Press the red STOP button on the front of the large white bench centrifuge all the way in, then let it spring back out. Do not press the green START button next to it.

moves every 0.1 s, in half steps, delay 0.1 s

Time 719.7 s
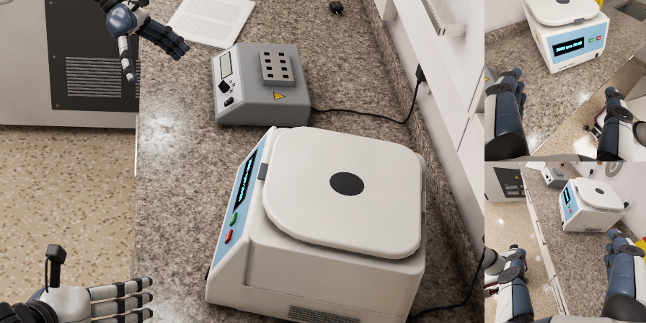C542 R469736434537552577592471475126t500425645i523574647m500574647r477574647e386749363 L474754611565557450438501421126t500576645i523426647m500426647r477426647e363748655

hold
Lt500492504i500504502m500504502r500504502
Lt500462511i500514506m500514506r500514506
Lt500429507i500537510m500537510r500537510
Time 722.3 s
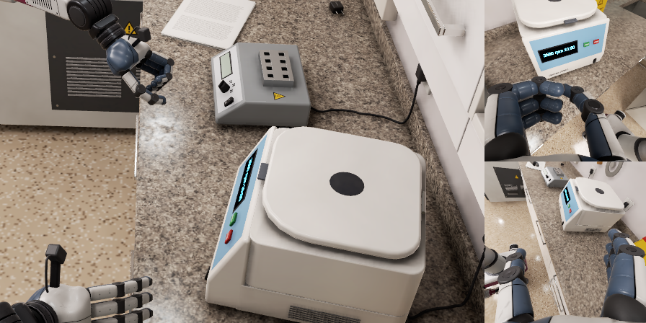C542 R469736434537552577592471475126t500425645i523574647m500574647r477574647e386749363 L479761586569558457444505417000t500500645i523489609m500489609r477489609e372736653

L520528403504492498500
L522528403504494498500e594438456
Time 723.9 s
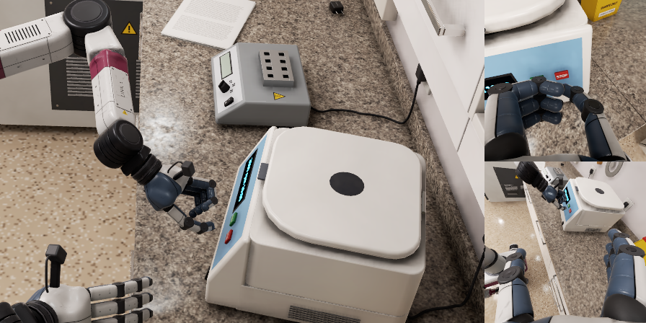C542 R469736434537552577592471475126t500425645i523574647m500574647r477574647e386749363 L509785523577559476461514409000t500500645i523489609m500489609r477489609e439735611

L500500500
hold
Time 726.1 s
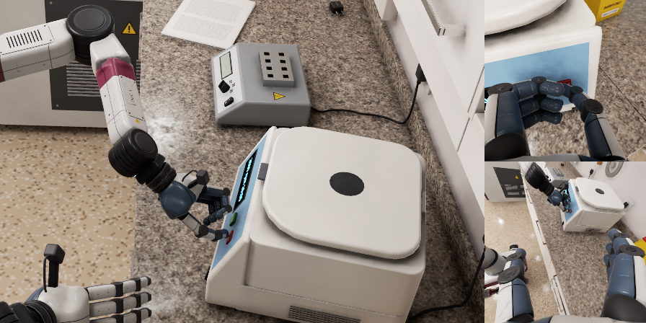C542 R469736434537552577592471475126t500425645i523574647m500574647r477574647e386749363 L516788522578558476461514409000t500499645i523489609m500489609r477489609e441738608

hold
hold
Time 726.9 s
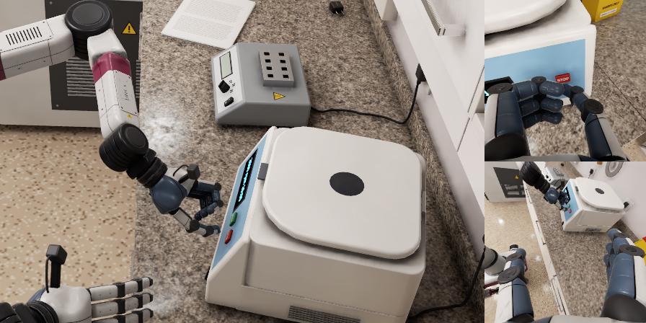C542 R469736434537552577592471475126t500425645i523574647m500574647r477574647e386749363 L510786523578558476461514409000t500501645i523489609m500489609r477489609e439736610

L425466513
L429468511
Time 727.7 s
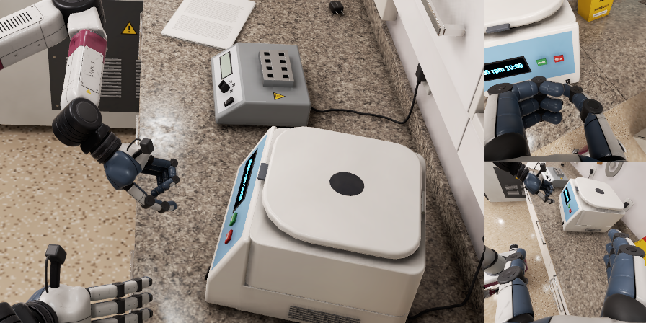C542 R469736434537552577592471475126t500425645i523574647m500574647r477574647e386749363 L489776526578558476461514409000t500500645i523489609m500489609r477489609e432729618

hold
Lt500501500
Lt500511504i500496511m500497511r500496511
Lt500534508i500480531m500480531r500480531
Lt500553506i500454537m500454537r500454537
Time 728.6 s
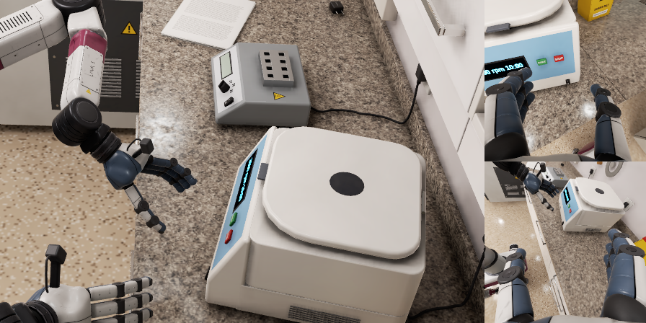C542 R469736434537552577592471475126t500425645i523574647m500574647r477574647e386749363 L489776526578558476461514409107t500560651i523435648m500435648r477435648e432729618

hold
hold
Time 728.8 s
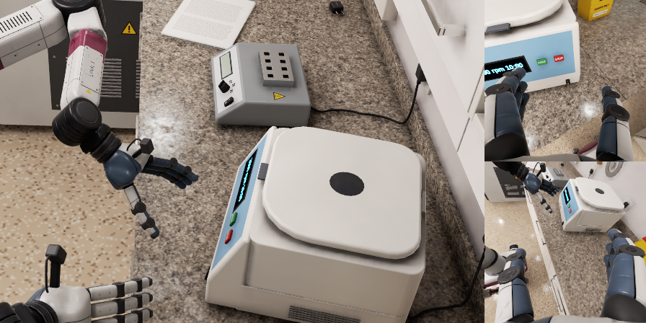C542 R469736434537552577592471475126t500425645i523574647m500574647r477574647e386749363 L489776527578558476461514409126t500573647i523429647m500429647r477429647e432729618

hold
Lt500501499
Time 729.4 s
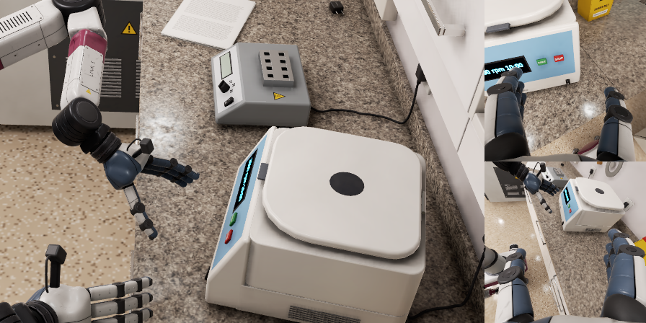C542 R469736434537552577592471475126t500425645i523574647m500574647r477574647e386749363 L489776527578558476461514409126t500575645i523426647m500426647r477426647e432729618

hold
hold
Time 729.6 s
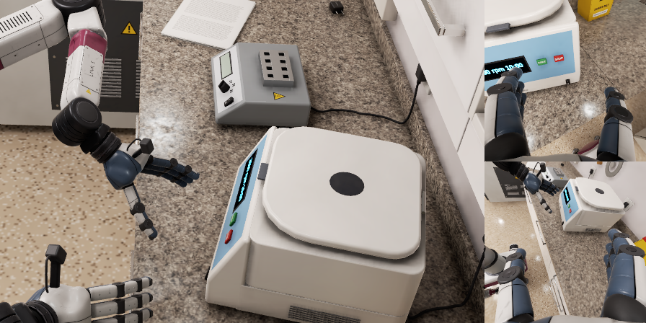C542 R469736434537552577592471475126t500425645i523574647m500574647r477574647e386749363 L489776526578558476461514409126t500575645i523426647m500426647r477426647e432729618

done
